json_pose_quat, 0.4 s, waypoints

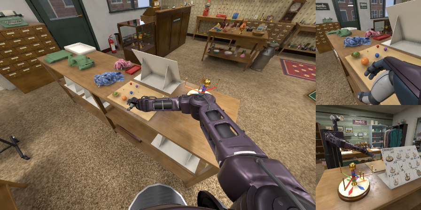R 615 96 80, 10 70 -71, 99 -14 0, 36, tips 12 15 104, 20 63 106, 5 64 105, -8 34 55, -18 33 50. Base. Head -10 47. Camera 131 -13 588, 67 -12 -73, -17 -98 0
{"arm": {"position": [0.615, 0.096, 0.080], "rotation": [0.252, -0.699, -0.604, -0.288], "gripper": 0.036, "thumb": [0.012, 0.015, 0.104], "index": [0.020, 0.063, 0.106], "middle": [0.005, 0.064, 0.105], "ring": [-0.008, 0.034, 0.055], "little": [-0.018, 0.033, 0.050]}, "base": [0.000, 0.000, 0.000], "head": [-0.174, 0.820]}

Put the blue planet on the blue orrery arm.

{"arm": {"position": [0.614, 0.095, 0.081], "rotation": [0.251, -0.699, -0.604, -0.288], "thumb": [0.013, 0.015, 0.104], "middle": [0.005, 0.062, 0.105], "ring": [-0.008, 0.034, 0.054], "little": [-0.018, 0.033, 0.049]}, "base": [0.087, 0.063, -0.116]}
